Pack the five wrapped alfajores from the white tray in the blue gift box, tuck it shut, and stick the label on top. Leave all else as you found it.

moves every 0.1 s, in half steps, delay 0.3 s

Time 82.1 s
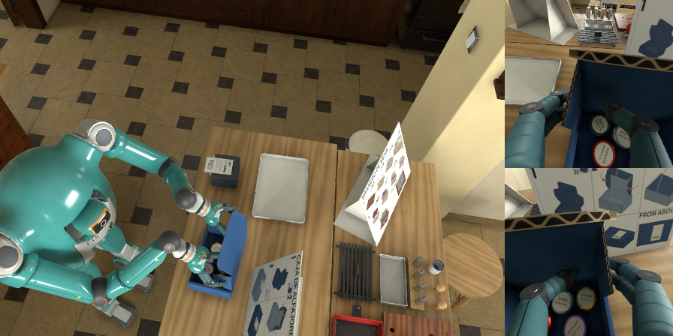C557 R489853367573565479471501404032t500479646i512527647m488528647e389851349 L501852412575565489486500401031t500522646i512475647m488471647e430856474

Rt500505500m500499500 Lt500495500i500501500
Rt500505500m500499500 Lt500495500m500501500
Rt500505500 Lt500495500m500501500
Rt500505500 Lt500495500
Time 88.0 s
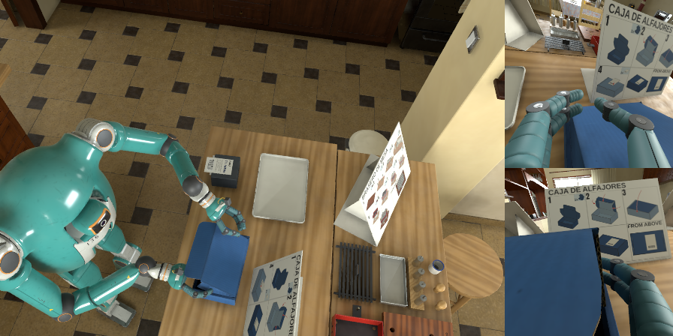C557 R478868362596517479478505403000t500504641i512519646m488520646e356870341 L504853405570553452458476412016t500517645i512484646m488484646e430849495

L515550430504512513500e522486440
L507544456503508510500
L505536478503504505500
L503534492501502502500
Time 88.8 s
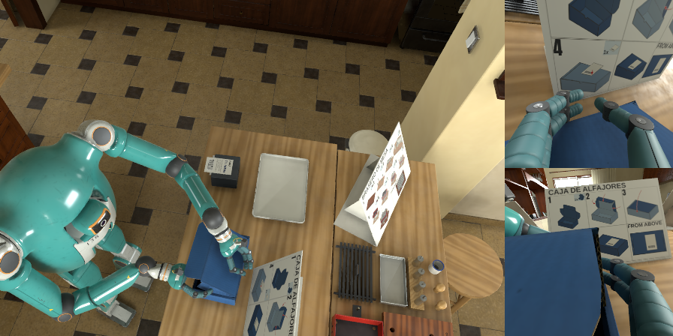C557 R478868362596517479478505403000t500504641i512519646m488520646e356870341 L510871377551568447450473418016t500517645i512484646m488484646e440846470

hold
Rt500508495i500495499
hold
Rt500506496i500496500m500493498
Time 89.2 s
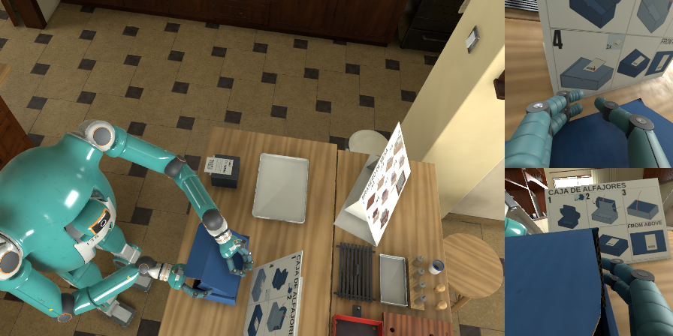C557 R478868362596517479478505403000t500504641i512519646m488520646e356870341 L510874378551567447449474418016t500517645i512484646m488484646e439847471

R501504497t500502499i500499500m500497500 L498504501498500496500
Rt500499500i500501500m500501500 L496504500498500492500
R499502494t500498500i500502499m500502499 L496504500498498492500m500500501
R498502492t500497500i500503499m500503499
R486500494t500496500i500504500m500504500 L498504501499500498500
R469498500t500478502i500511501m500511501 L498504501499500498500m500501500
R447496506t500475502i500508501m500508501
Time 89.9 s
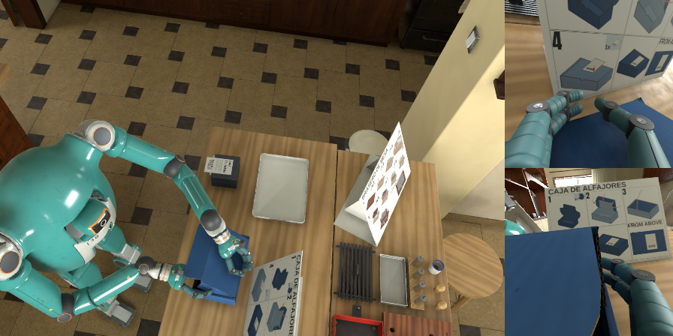C557 R477868362596518479478505403002t500503642i512521647m488522646e356870341 L510874378554565446448475418016t500517645i512484646m488484647e438848471

R433496509t500476502i500503500m500504500e444514494
R427496510t500489502i500498500m500498500e437512491 L497504499498498496500
R426496508500498500500t500502501i500495500m500496500e437510493 Lm500501499
R438496502501498502500t500509501i500488500m500488500e445504489
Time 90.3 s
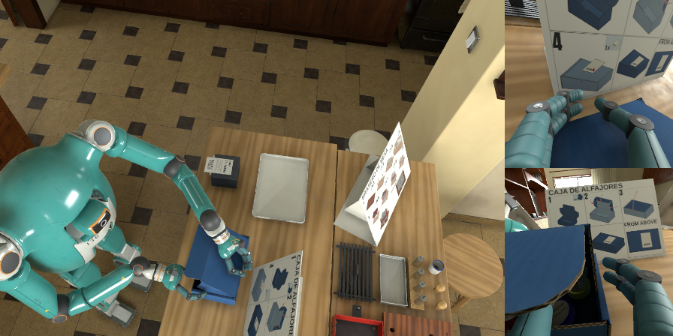C557 R471868362596518479478505403028t500484644i512529647m488530647e350872341 L510874378555564446448476418016t500517645i512484646m488484647e438849472

R448500490502496504500t500505500i500489500m500488500 L498504501496500497500
R438498475501494506500t500505500i500494500m500493500 L498504501497500495500
R416498466501490511500i500496500m500495500e427484438 L498504501497498495500
R407488461502484513500t500504499i500497499m500498499e423468413 L497504499497498495500
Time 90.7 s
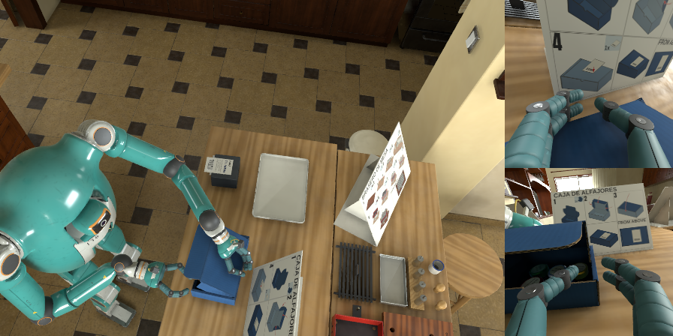C557 R457867363596518480478505402034t500476645i512526647m488528647e337874339 L509874378556563446448476418015t500517645i512484646m488484647e437849472

R420476468502480513500t500501500i500498500m500497500e440454400 L497504499497500495500
R476458496501476511500
R537446529501474511500 L500504500
R561438555501476515500e636478464
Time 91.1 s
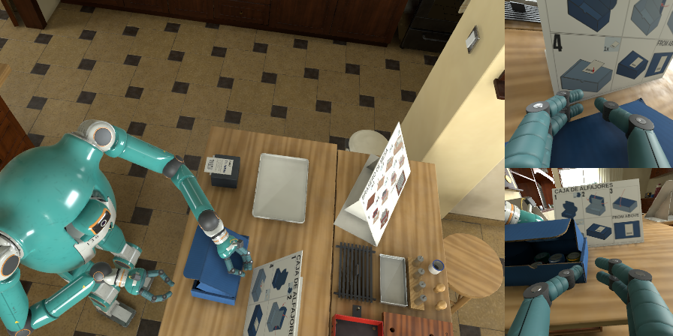C557 R439866357596525488486505401017t500483645i512517647m488518647e322870326 L509873378557561446447477418015t500517645i512484646m488484646e437850472

R552432573497476521500e656474485
R533432584494480528500e666470511
R523436591491484531500e671464543
R527446596490488534500e669456570 Lm500500501
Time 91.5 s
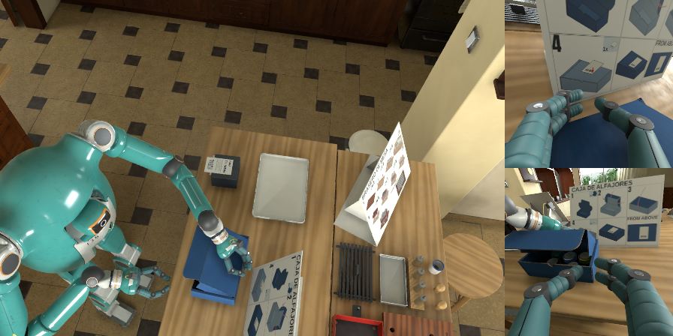C557 R441856362594534505503506400016t500483645i512516647m488516647e335863312 L509873378558561445447477419015t500517645i512484646m488484646e436850472

R535460594492492533500e649450585
R542490575494494528500
R541518551495496521500
R532528524496498511500
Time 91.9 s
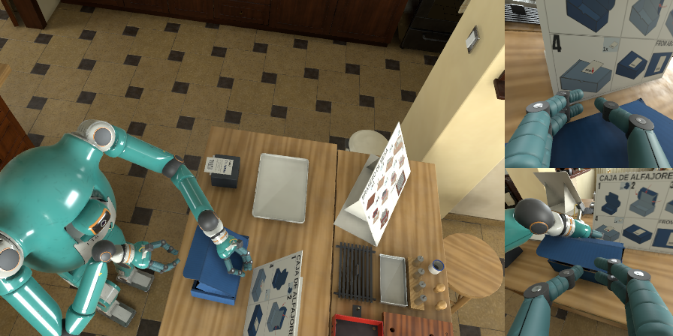C557 R448843381583554514516502401016t500483645i512516647m488516647e371856320 L509873378558561445447477419015t500517645i512484646m488484646e436850472

R519524506
R509516500500500500500 Lm500500499
R504510498
hold
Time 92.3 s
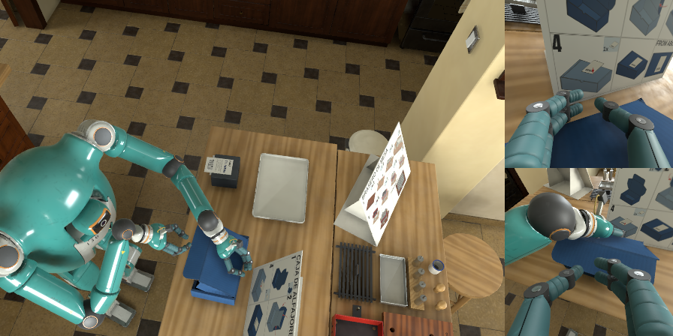C557 R455844393573567514519500402016t500483645i512516647m488516647e385850332 L509873378558561446447478418016t500517645i512484646m488484647e436850472

hold
hold
R508516498 L500504500498498496500
R514532497 L500504500497500495500
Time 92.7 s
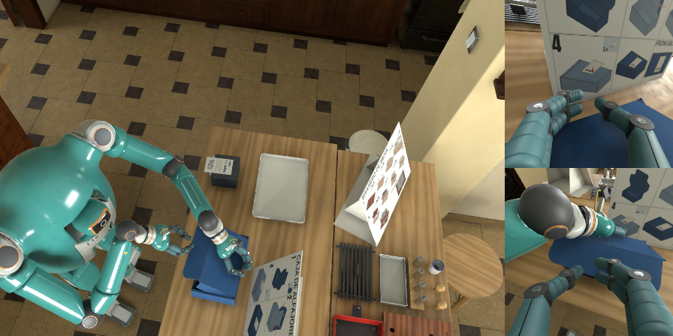C557 R457847393573567514519500402016t500483645i512516647m488516647e385851331 L509873378558561445447477419015t500517645i512484646m488484646e436850472

R510540497 L498504501497500495500
R504536500e486510494
R504536500e488508493
R508536498 L501504502
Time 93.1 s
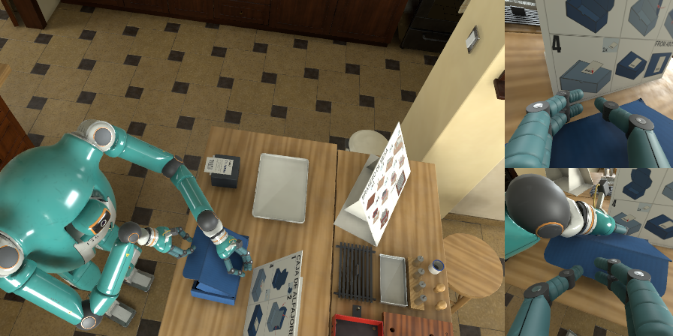C557 R458851393573567514519500402016t500483645i512516647m488516647e383852331 L509873378558560445446478419015t500517645i512484646m488484646e436851472

R512536496
R513534496m500501500 Lm500500501
R518532496 L500504500498500496500
R522530496
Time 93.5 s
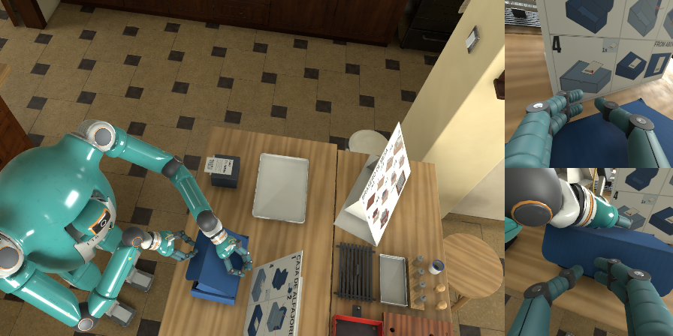C557 R460858393573566514519500402015t500483645i512516647m488515646e380854330 L509873378559559445446478419015t500517645i512484646m488484646e435851473

R524526495 L498504501497500495500
R524522495i500503501
Ri500505502 L500504500499498498500
R508506498i500507503 L500504500
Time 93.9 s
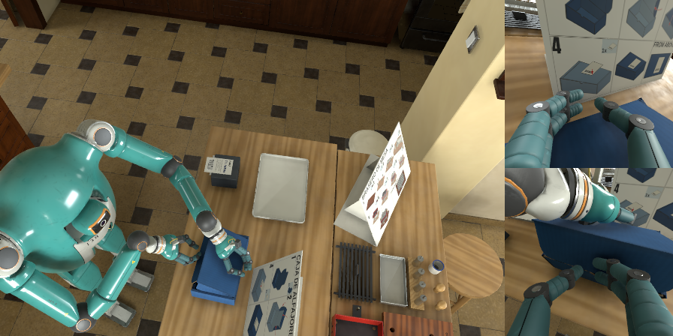C557 R463865392573566514519500402014t500483645i512513645m488516646e378856330 L509873378560557445445479419016t500517645i512484646m488483647e435852473

R506502499i500508503 Lm500501499
Ri500509503
Ri500510503
Ri500510504
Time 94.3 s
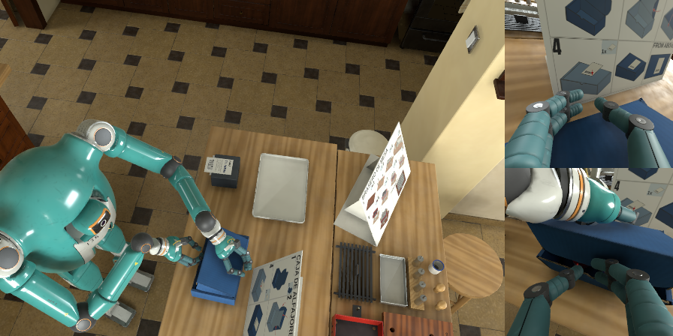C557 R465867392573566514519500402014t500483645i512511645m488516646e378856330 L509873378562556445445480419016t500517645i512484646m488484647e434852473

Ri500511504
L500504500499500498500
R503508496i500511504 L500504500496500493500
R503514496e498498496 L499504503496498488500
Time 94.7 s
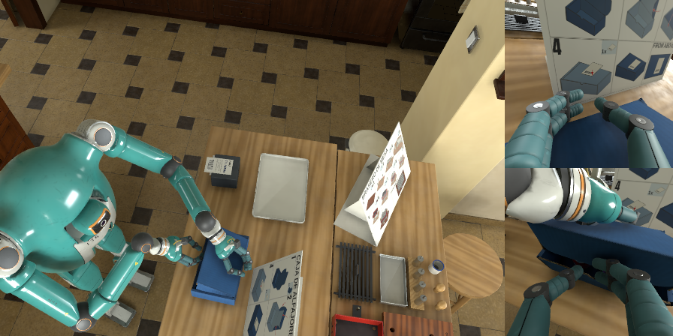C557 R465867392573566514519500402015t500483645i512513645m488516646e378856330 L509873378562556445445480419015t500517645i512484646m488484646e434852473

R501520497i500510503 L499504503495498485500
R501518497 L498504501496500482500m500499500e479518508
R499516498 L496504502495500480500
R499512498 L496504502495498480500
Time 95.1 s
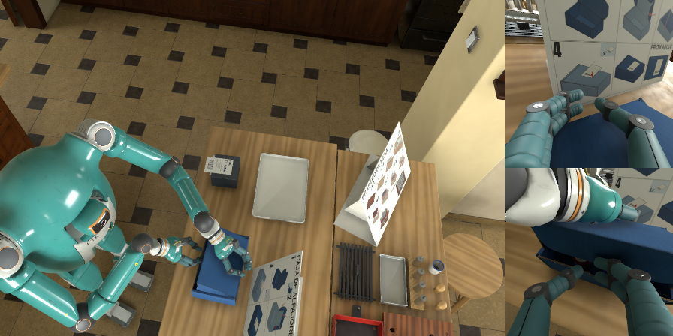C557 R465869392573566514519500402016t500483645i512516647m488516646e378856330 L509873378565551444444482419015t500517645i512484646m488485646e432854473

R499506498 L498504501495498480500
R495498498500500500500 L496506502494500479500
R481490494i500505501 L497506504493500477500
R467482487 L497506504492498475500
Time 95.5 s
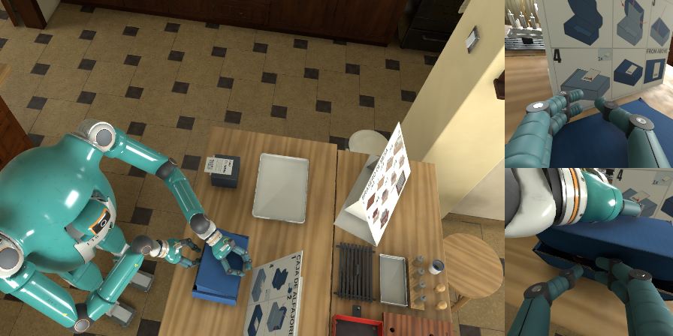C557 R464872392573567514519500402017t500483645i512518648m488516646e376857330 L509873378571542443442488419016t500517645i512484646m488484646e429857474

R454470476i500503500 L497506504491498473500
R448462463i500497499e476496461 L497504504491500473500
R456456452i500494498e481488453 L499506503494500474500
R472452444e486482453 L499506503492498475500
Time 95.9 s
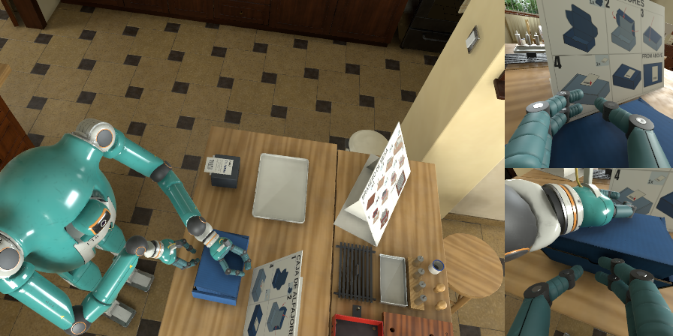C557 R460871391573567514519500402019t500483645i512522648m488516646e373858328 L508873378575531442441493420016t500517645i512484646m488484646e422862473

R482454446i500496499e489482459 L500504504494500479500
R485460452e490482462 L500506504496500482500m500501501
R489470463 L502506504496498487500
R492478475 L501504502496500491500
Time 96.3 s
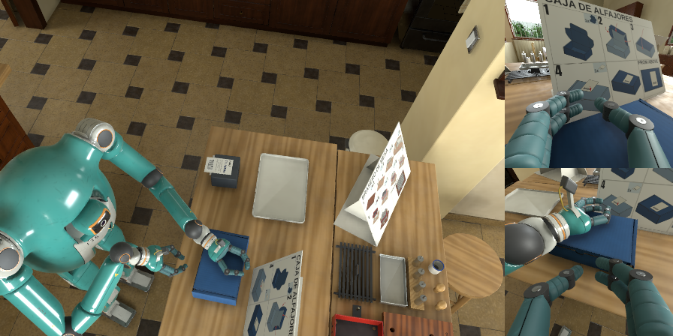C557 R450860379573567514519500402017t500483645i512518647m488516646e369857319 L508873378580513441440501420016t500517645i512484646m488484646e413867470

R496490488 L501506502497500495500m500501500
R500498496 L501506502
Lm500501499
hold
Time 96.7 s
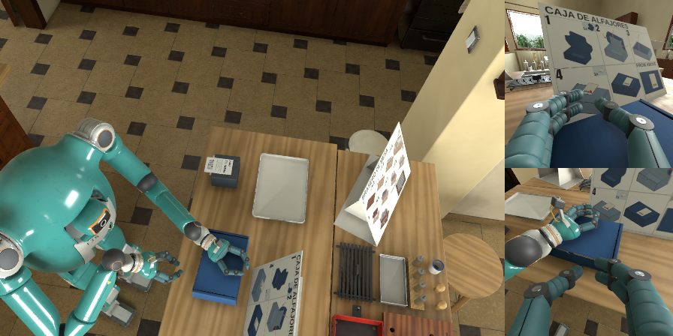C557 R448854372573567514519500402016t500483645i512516647m488516646e367854313 L507872378580507441440504420016t500517645i512484646m488483647e408870466

L501500502t500504500i500496500m500497499
R506500499504504504500 L500484504500500496500m500496499
R514498497512508510500 L497462513507498492500m500496500e517492530
R528498493519510515500 L487440533518498491500e536478567
R538502490525512519500 L476436559528498493500
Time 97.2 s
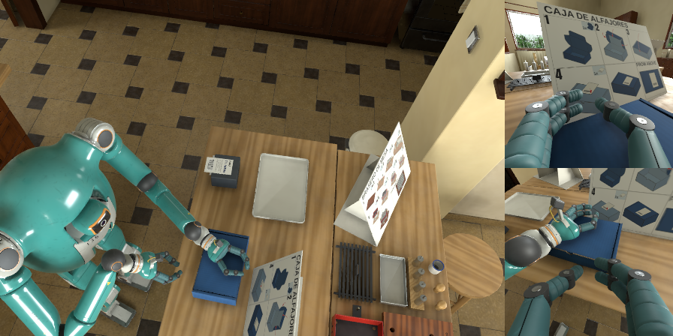C557 R448855372573567514519500402016t500483645i512516647m488516646e367853312 L507872378580508441440505420019t500519645i512482646m488483646e408869466

R546502489527516518500 L464454580535498494500
R550502489525516519500 L459476592537498493500
R554502487525514519500 L457490597537500493500e499460610
R556502488528514520500 L458500599535500494500e491456607
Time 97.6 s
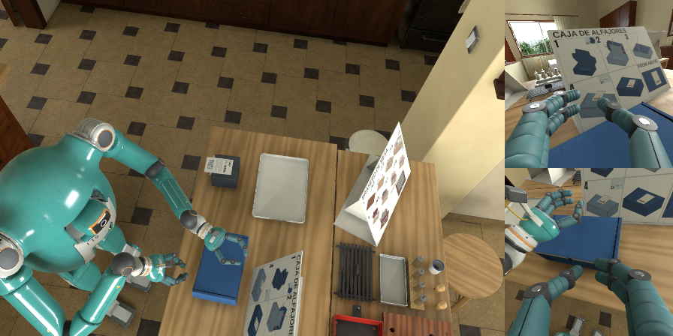C557 R454855370566573519509517402016t500483645i512516647m488516646e371853315 L504860387582512444442521421023t500521645i512480646m488480646e415865479

R555502490528516520500 L458510601533498495500e478454600
R555500493525516519500 L460516600531498496500e470454593
R555498493525516519500 L460518600531498496500e463452588
R555502493527516518500 L462526599531498496500e458450581
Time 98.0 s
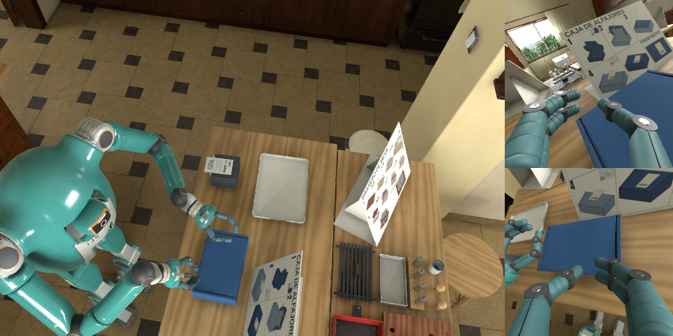C557 R466855368557577527495536407016t500483645i512516647m488516646e378851320 L495859408583523449445544429023t500521645i512480646m488480646e415857503

R555496493527516518500 L464524598531498491500e452448575
R549498491527516518500 L464530598533498490500
R547498492527514518500 L461524597535500489500
R545496491526514516500 L456514596534502488500
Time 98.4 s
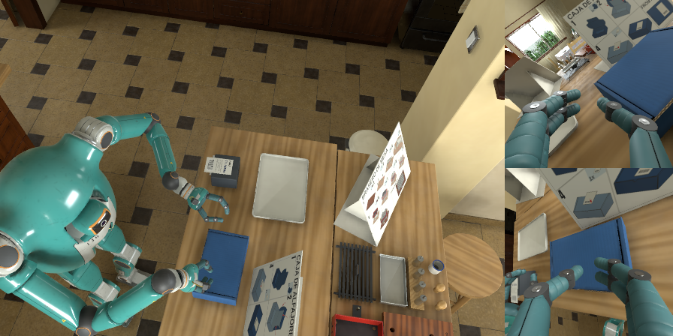C557 R478855367550579536478552417016t500483645i512516647m488516646e386846325 L487863430585530456448561441023t500521645i512480646m488480646e407846522

R538498492525514514500 L451508596534502488500e441428556
R532500493522512514500 L451508596535500489500e445422552
R522500496516508510500 L451506596535500489500
R512506496510506506500 L452508597533500490500
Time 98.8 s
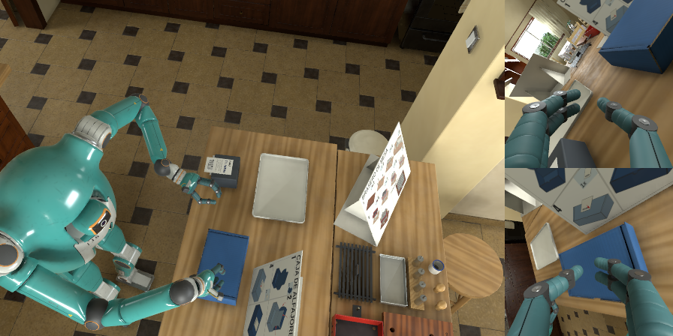C557 R488855365543577547463563432016t500483645i512516647m488516646e394840329 L478868452587533464453578459023t500521645i512480646m488480646e395834536

R505502497505504502500 L452506597535500489500e436428529
L454506596535500489500e441432520
L458508590531500491500e444440514
R500500500 L464508580527498491500e450458507
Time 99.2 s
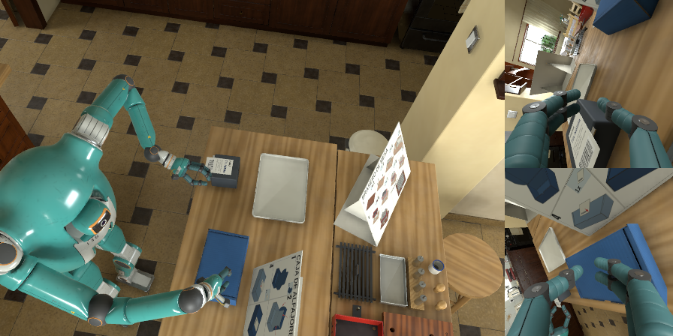C557 R492855364541574553454567441016t500483645i512516647m488516646e397835331 L467869473589535472459589481023t500521645i512480646m488480646e382818546

L476508559521498492500
L486508540515498495500
L495506521
L498502510
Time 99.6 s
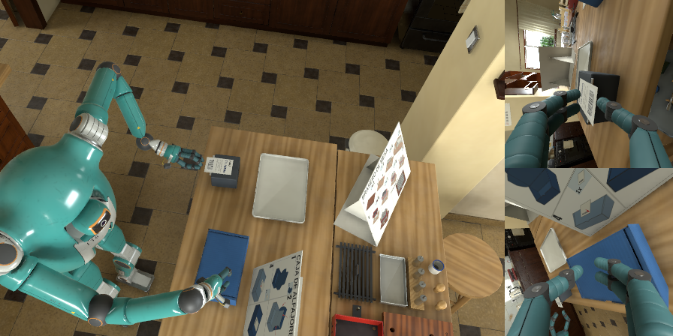C557 R492855364541574553455567442016t500483645i512516647m488516646e397835331 L458871491592534480465594502023t500521645i512480646m488480646e371804549

L500500504502500499500
hold
hold
hold
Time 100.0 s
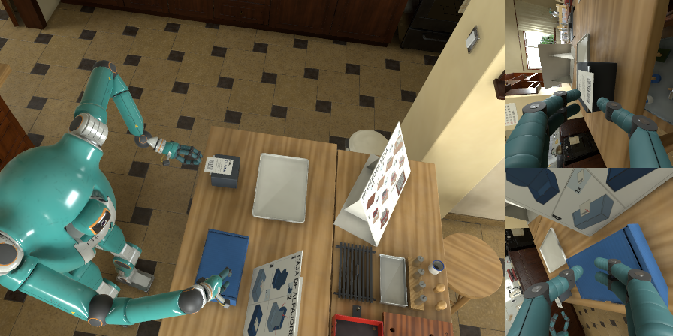C557 R492855364541574553455567441016t500483645i512516647m488516646e397836331 L457872495592534482467594506023t500521645i512480646m488480646e367803549

L511514499t500499500i500501500m500501500
L522524500t500496499i500503499m500503499
L530520498t500499500i500501500m500501500
L533512495t500496499i500503499m500503499e533512499
L532506493t500500501i500499500m500499500e536506500
